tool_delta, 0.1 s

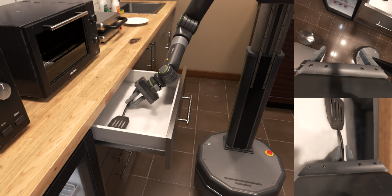R -86 540 788, -79 59 -14, -61 -78 16, 16. L 379 258 365, -39 92 -1, -5 -1 100, 110. Camera 565, -1 55 84, 100 2 0

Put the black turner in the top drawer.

R510505473500500500500 L500500500500500500500
